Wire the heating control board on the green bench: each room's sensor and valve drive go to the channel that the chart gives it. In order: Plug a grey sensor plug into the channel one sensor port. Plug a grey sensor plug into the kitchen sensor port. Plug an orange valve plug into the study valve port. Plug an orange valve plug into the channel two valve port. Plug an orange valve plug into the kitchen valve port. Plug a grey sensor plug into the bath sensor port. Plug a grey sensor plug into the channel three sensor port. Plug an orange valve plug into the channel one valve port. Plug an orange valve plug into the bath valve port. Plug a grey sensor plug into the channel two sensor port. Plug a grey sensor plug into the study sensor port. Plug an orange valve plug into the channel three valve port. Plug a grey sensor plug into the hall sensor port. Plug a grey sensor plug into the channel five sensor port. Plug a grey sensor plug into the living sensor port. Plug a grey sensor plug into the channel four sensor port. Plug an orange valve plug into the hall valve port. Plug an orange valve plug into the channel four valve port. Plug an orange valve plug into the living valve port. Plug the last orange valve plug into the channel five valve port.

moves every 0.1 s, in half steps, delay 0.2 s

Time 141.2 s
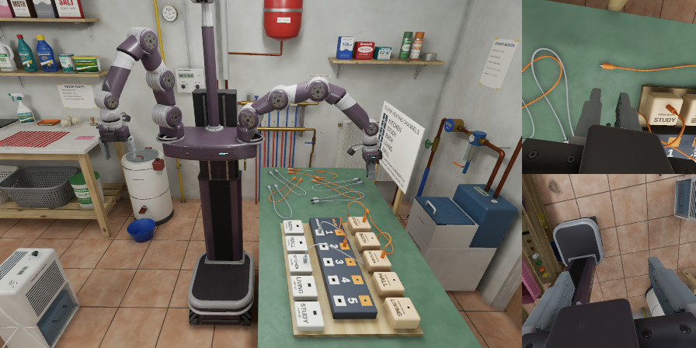C529 R360630510500600500400500500094e385525552 L623663535514599491497492400022e558568552

L466584592506468513500
L468596577505474511500
L475604561504480510500
L481602549503486505500
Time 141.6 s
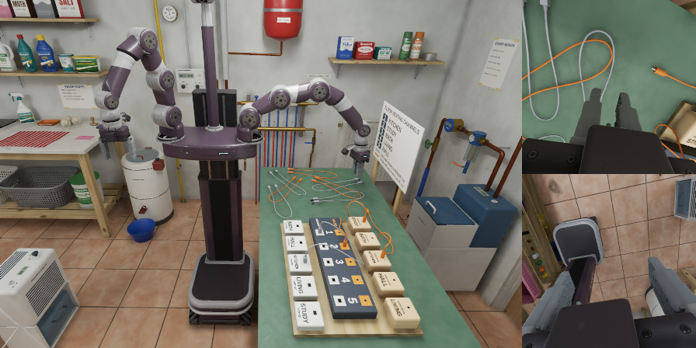C529 R360630510500600500400500500094e385525552 L617672556506600497521496402022e561573562

L489588535
L495570522502498499500
L497538511
hold
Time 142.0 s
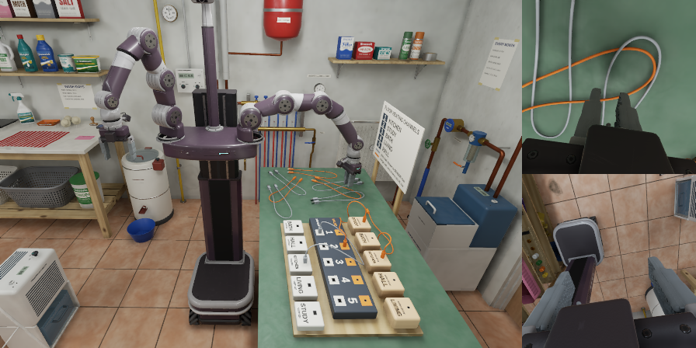C529 R360630510500600500400500500094e385525552 L613696570499600500534500406022e565589568

L499498498
hold
hold
hold
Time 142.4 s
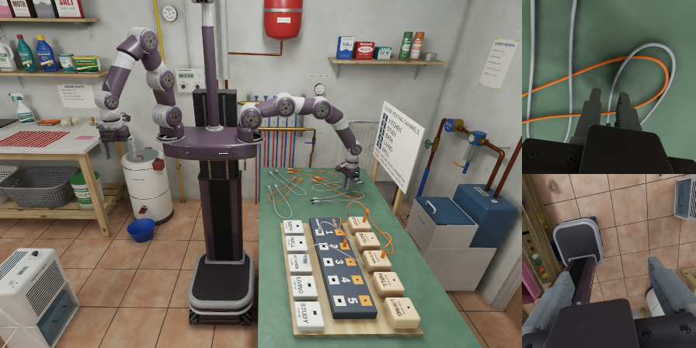C529 R360630510500600500400500500094e385525552 L613701571500600500535500406022e566593569

hold
L499498498
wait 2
L497498499
hold
L499500498
L499506498
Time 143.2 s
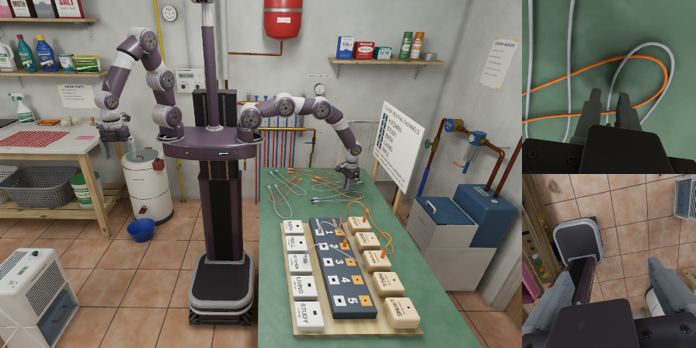C529 R360630510500600500400500500094e385525552 L613701571500600500534500406022e566593569

L499510498
L499510498
L500508500
L500508500
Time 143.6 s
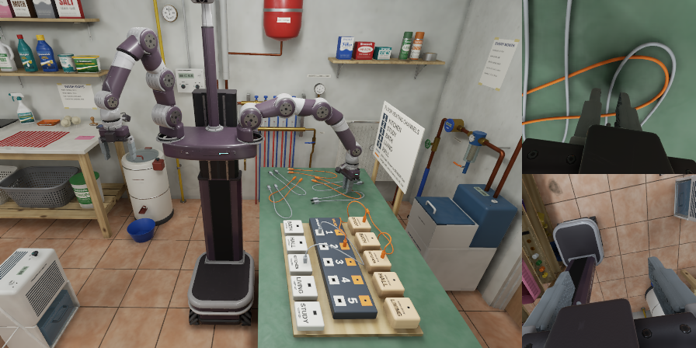C529 R360630510500600500400500500094e385525552 L613703570500600500534500406022e566594569

L499510498
L499510498
L497508499
L498508501
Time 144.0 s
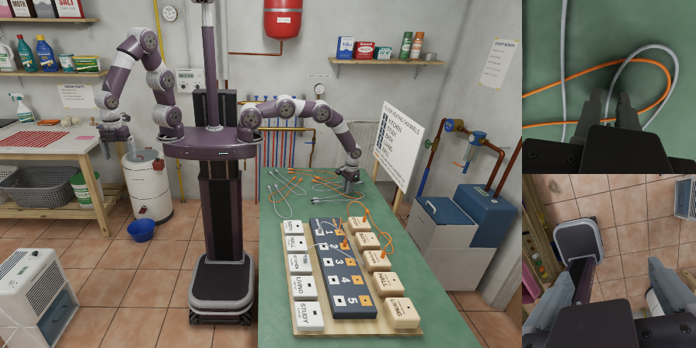C529 R360630510500600500400500500094e385525552 L613706570500600500534500406022e566597568

L498510501
L498510501
L497498499
hold
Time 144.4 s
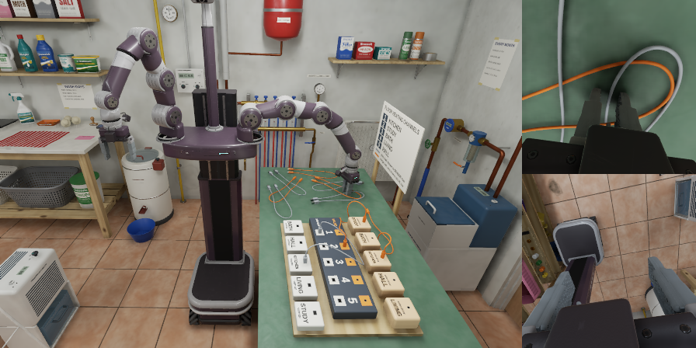C529 R360630510500600500400500500094e385525552 L613707570500600500534500406022e566599569

L500498500
hold
hold
hold
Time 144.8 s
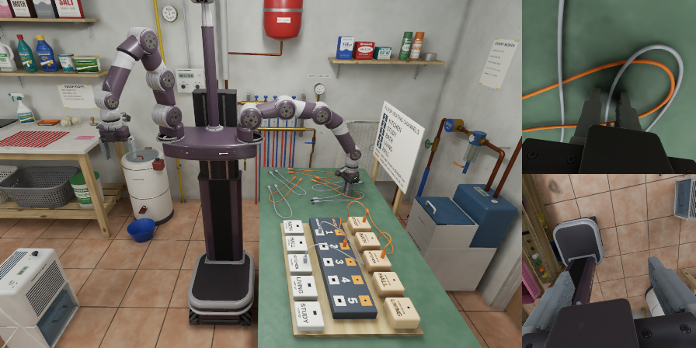C529 R360630510500600500400500500094e385525552 L613707570500600500534500406022e566599568

hold
L500496500500500500478
hold
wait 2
L497492499
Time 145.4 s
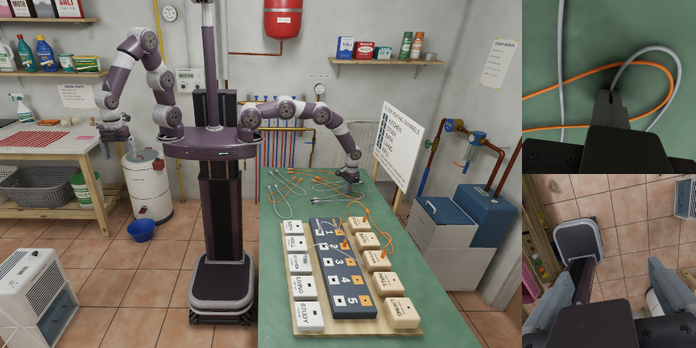C529 R360630510500600500400500500094e385525552 L613707570500600500534500406003e566599569

L497466499
L498436501501500497500
L498408501501500494500
L497390499500500493500
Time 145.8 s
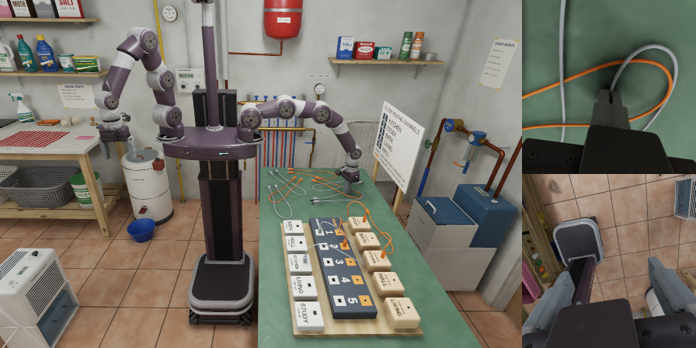C529 R360630510500600500400500500094e385525552 L613705570500600500534500406003e566596568

L500380500500500488500
L503378501501500483500
L504378500502500477500
L503378501501500476500
